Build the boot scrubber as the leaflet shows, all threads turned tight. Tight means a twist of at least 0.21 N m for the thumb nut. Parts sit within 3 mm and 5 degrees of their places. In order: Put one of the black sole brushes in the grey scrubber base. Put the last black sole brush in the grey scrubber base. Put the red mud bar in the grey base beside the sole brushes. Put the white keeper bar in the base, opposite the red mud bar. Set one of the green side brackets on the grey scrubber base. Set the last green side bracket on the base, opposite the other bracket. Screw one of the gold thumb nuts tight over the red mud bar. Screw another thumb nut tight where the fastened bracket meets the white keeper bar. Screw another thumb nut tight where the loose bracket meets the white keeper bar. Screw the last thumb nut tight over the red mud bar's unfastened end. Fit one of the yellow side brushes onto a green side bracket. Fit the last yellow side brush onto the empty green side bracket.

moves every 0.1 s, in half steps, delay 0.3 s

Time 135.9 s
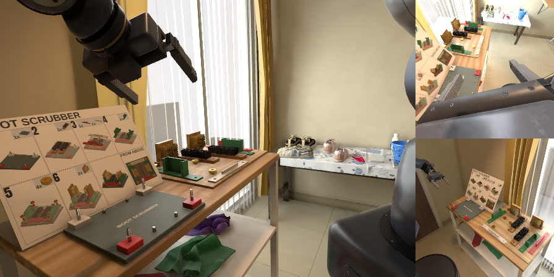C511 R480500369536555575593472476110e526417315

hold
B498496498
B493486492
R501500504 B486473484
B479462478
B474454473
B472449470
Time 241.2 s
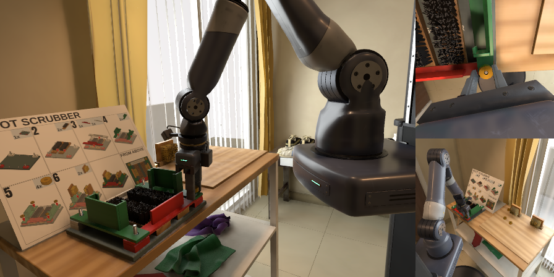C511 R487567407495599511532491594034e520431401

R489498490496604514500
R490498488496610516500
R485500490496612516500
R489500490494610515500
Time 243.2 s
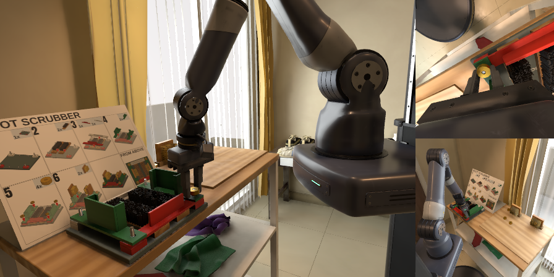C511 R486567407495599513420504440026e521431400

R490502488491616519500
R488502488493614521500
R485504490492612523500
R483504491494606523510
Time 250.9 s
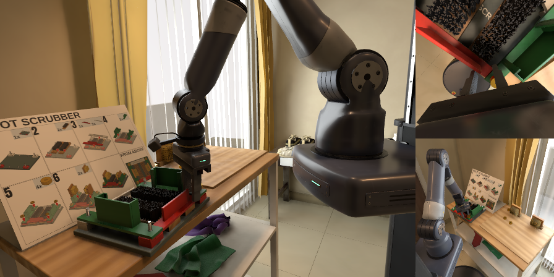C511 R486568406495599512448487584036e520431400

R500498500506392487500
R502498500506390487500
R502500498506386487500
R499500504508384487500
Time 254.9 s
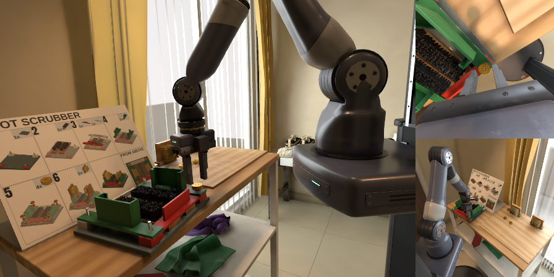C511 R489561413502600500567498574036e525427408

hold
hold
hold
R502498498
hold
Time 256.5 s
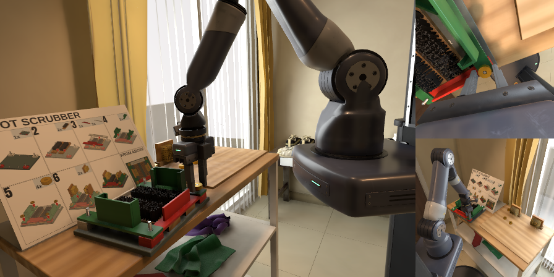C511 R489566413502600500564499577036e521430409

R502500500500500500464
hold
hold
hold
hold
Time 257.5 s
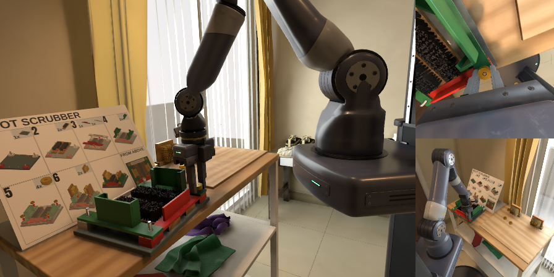C511 R489567413502600500564498577026e521431409

R500498500500612498500
R502498500500610498500
R502498500500610498500
R502498500500610498500
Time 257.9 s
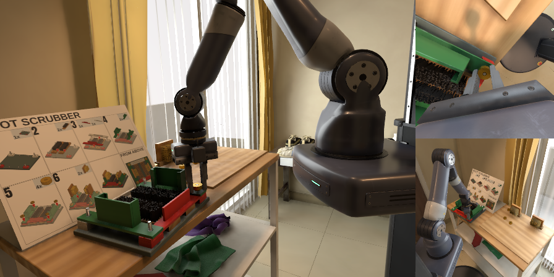C511 R489567413502600500597498523026e521431409

R504498501500612498500
R504498499500612498500
R504498499500612498500
R504498499500612498500
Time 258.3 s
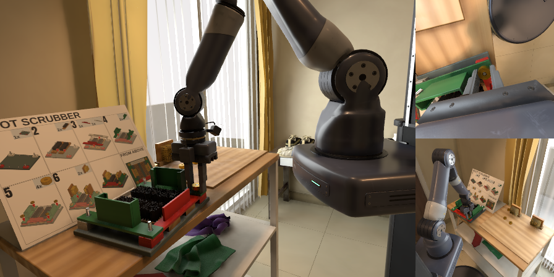C511 R489567413502600499583498444026e521431409

R504498499500610498500
R505500497500610498500
R505500497500614498500
R505500497498614498500
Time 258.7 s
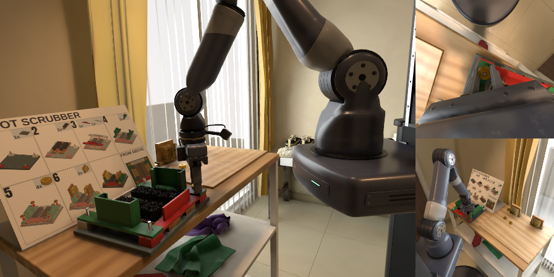C511 R489567413501600499513499401026e521431409

R505498497498610498500
R505498495498612498500
R505498495498612498500
R503498494500610498500
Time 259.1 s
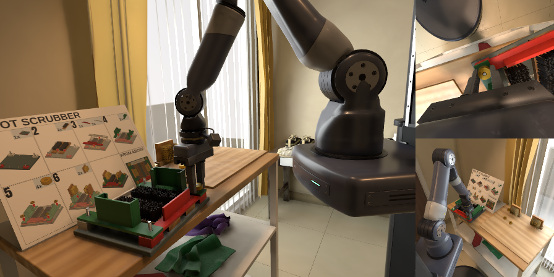C511 R489567413500600500428500431026e521431409

R503498494500610498500
R503498494498612500500
R501498494498612500500
R501498494500612500500
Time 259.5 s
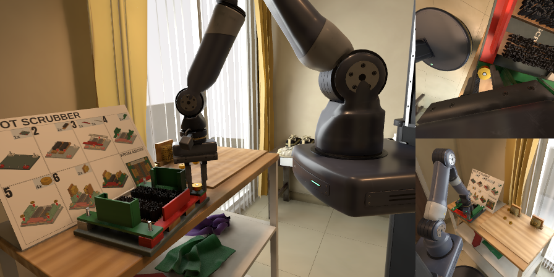C511 R489567413501600500400501507026e521431409

R501498494500612500500
R501500494500614500500
R499498496500588500510
R499498496500544500500
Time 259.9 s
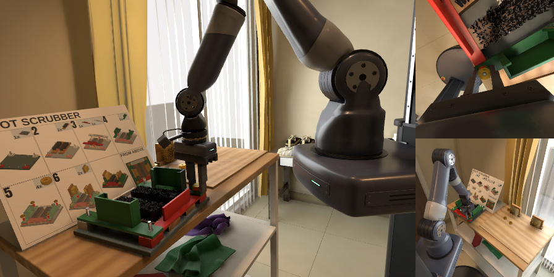C511 R489567413501600501438500578026e521431409

hold
R502500500500502500500
hold
hold
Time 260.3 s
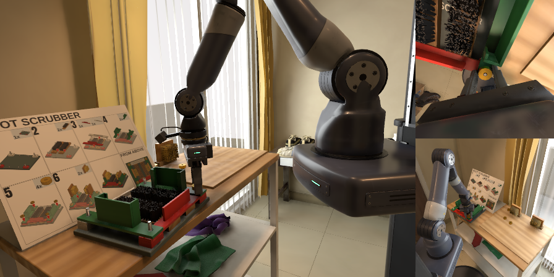C511 R489567412501600501485500599036e521431409

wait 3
R502498500500454500500
R500498500498406500500
R500500500498390500500
R502500500500388502500
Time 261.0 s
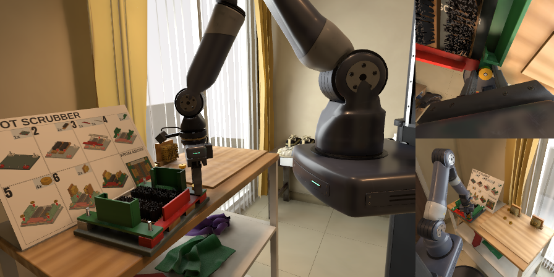C511 R489567413501600501486500599036e521431409

R502500500500388502500
R500498500498390500500
R500498500498390500500
R502500500500390500500
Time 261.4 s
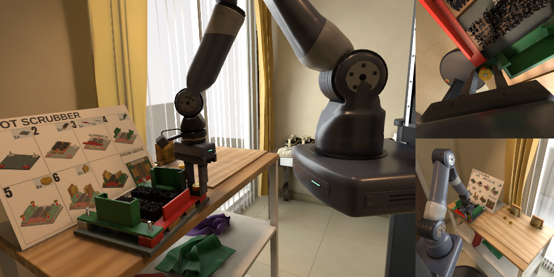C511 R489567413501600500421501561036e521431409

R502500500500386502500
R502500500498390500500
R502498502500390500500
R500498500500388500500
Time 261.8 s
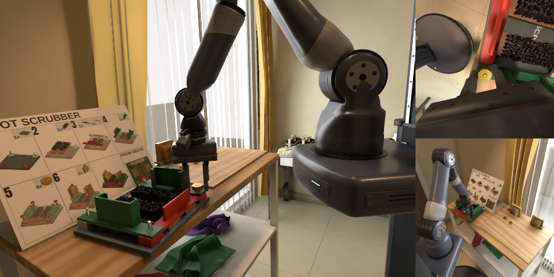C511 R489567412501600500404501473036e521431409

R502498500498388500500
R502500500498386500500
R502500500500388502500
R500500500500388502500
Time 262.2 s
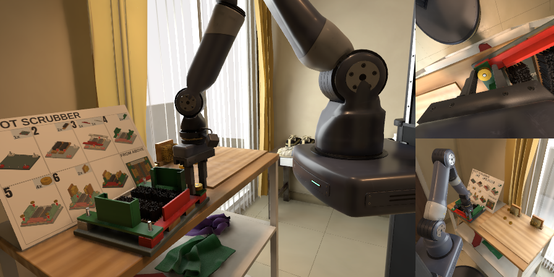C511 R489567412502600499456500410036e521431409

R500498500500388500500
R502498502500388500500
R502500500498388500500
R502500500498388500500
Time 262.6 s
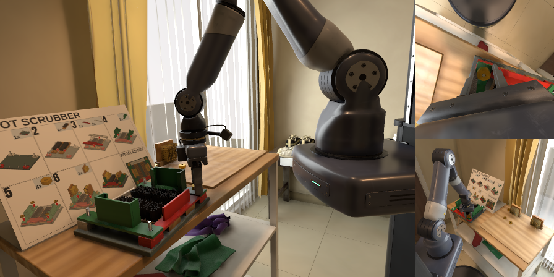C511 R489567412502600499537499407036e521431409

R500500500500388502500
R500498502500388502500
R502498500500386500500
R502498500500388500500
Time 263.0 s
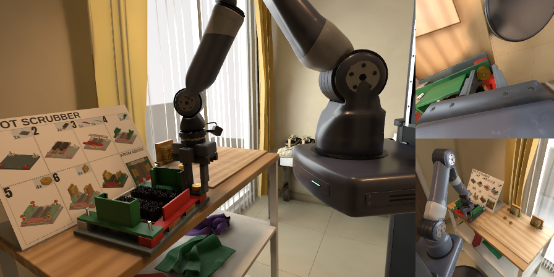C511 R489567412503600499594497465036e521431409

R502500500498388500500
R500500502498396500500
R500500502500434502500
R502498500500476502500
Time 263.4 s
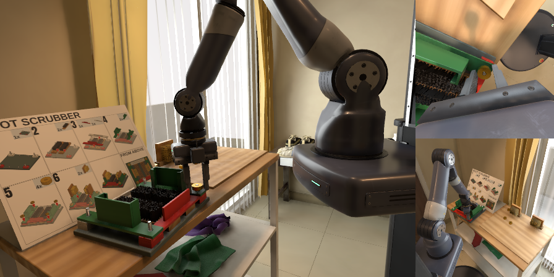C511 R489567412502600500593498537036e521431409

hold
R502500500500500500464
hold
hold
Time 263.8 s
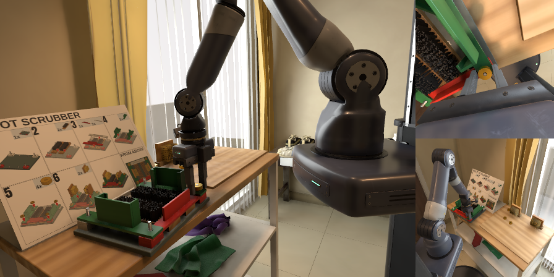C511 R489567413502600500563499577036e521431409

hold
R500498500500508500500
R500498500500548500500
R500498500500588500500
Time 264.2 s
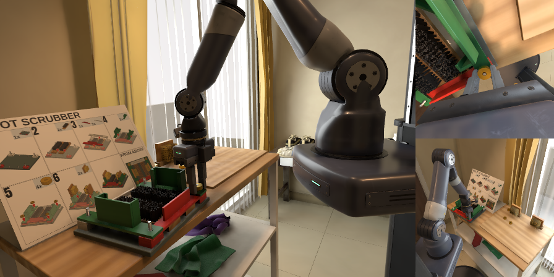C511 R490567413502600500563499577027e521431409

R500498500500608500500
R500498500500612498500
R502498500500612498500
R502498500500612498500
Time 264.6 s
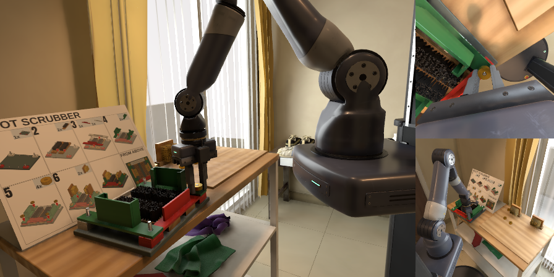C511 R489567413502600500585498552027e521431409

R502498500500612498500
R504498501500612498500
R504498501500610498500
R504498499500612498500
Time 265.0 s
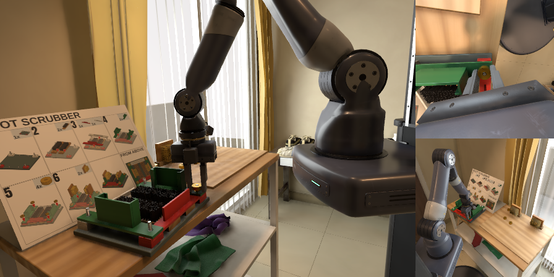C511 R489567412502600499596498471027e520431409

R504498499500610498500
R504498499500614498500
R504498499500614498500
R505498497500610498500
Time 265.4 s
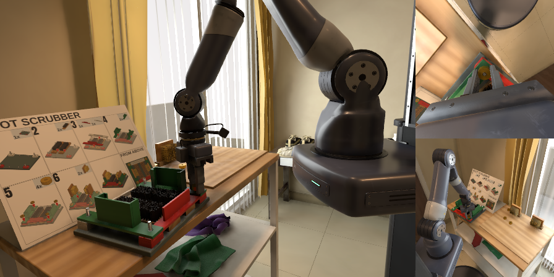C511 R489567413502600499544498410026e520431409

R505498497500610498500
R505498497500612498500
R505498497500612498500
R503498496500610498500
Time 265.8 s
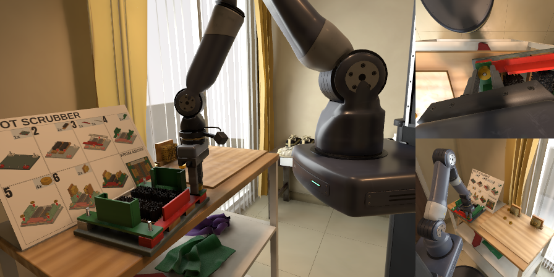C511 R489567413501600499462499408026e521431409

R503498494500612498500
R503498494500610498500
R503498494500612498500
R503498494500610500500
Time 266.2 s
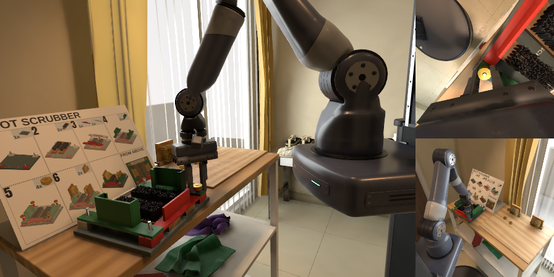C511 R489567413501600499406500467026e521431409

R501498494500614500500
R501498496500614500500
R501498496500612500500
R501498496500602500510
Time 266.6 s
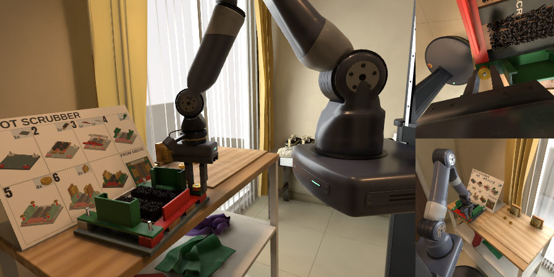C511 R489567413501600500417501556026e521431409

R501498496500566500500
R501498496500530500500
hold
hold
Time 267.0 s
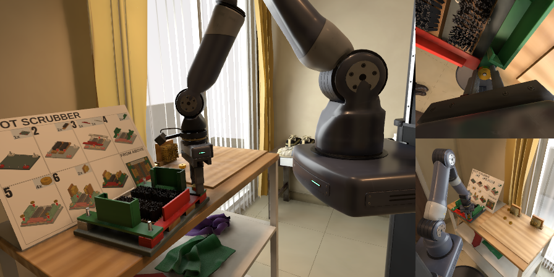C511 R489567413501600500480500598026e521431409

hold
hold
hold
hold
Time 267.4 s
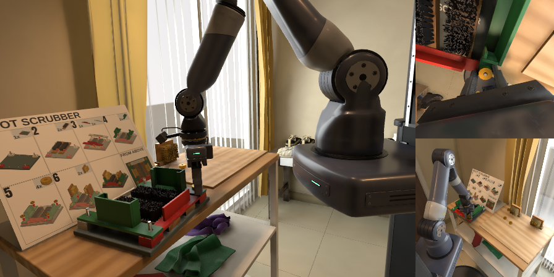C511 R489567412501600500486500599036e521431409

R500500500500454500500
R500500500500406500500
R502500500500388500500
R502498502498388500500
R502498502498388500500
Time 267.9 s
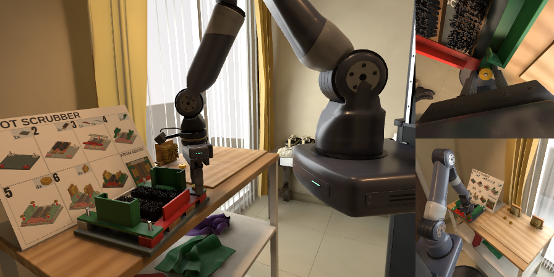C511 R489567412501600500464500593036e521431409

R500498500500388502500
R500500498500390502500
R502500500498388500500
R502500500498388500500
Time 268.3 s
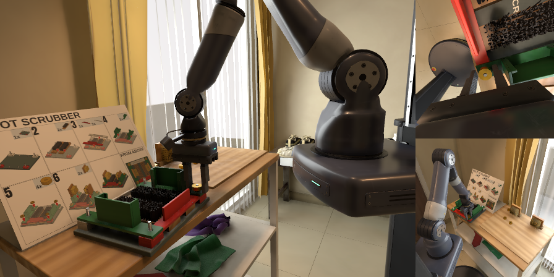C511 R489567413501600500403501526036e521431409

R502498500500388500500
R502498500500386500500
R500500500498388500500
R500500502498388502500
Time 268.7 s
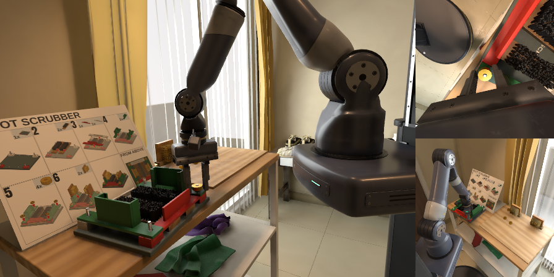C511 R489567412501600499411501454036e521431409

R502498502500388502500
R502500500500390500500
R502500498500388500500
R502500500498388500500
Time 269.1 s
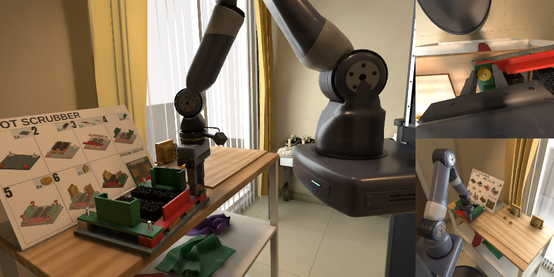C511 R489567413501600499485499401036e521431409

R502500500498390500500
R500500502500388502500
R500500500500388502500
R500500500500386500500
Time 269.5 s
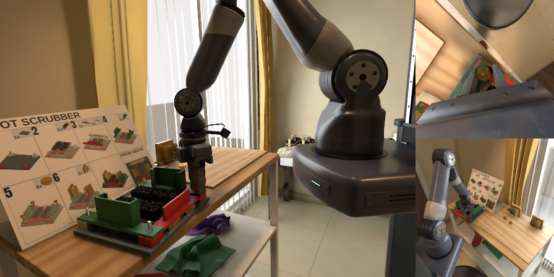C511 R489567412503600499563498423036e520431409

R502498500500388500500
R502498500498388500500
R500500500498388500500
R500500500500390500500
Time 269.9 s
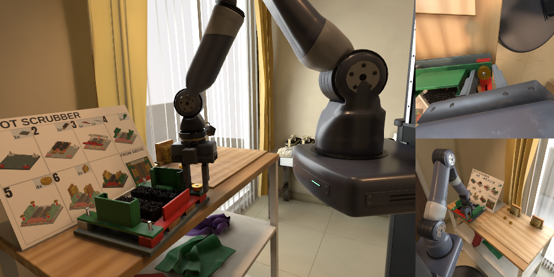C511 R489567413502600500599498485036e520431409

R502500500500396502500
R502500500500434502500
R502498502500474500500
hold
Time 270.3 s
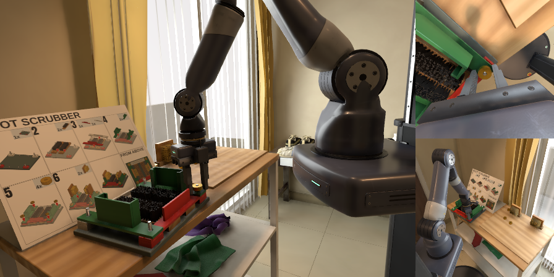C511 R489567412502600500578498562036e520431409

R500500500500500500464
hold
hold
hold
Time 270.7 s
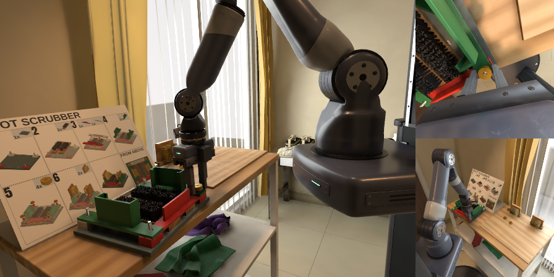C511 R489567413502600501564498577035e520431409

R500498500500508500500
R500498500500546500500
R500498500500588500500
R500500500500608500500
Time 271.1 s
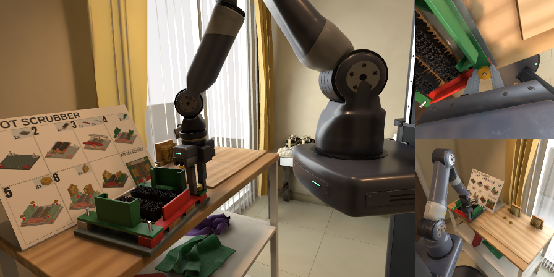C511 R490567413502600501565498576026e520431409

R500500500500612500500
R502500500500610498500
R502500500500610498500
R502500500500610498500
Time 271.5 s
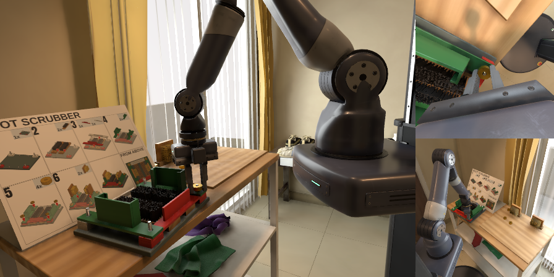C511 R489567412502600500597498523026e520431409

R504500501500610498500
R504500501500610498500
R504500501500612498500
R506500499500612498500
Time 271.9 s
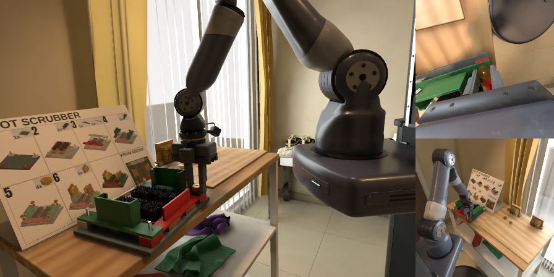C511 R489567412501600499584499445026e520431409

R506500499498610498500
R506500499498608498500
R507500497498610498500
R507500497498612498500
